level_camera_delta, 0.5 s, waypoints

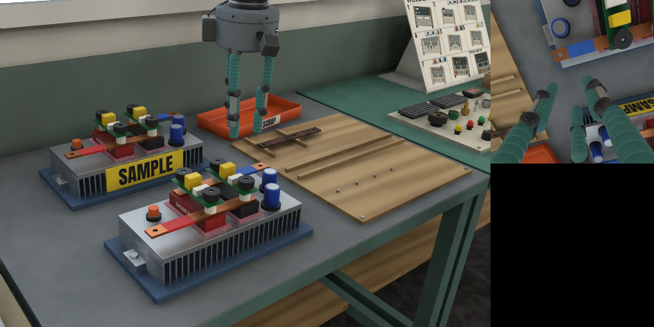R 13 348 837, 0 100 -1, -42 -1 -91, 41. Camera 494, 3 45 89, 100 -6 0

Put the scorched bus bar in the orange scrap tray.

R571564678500494500500
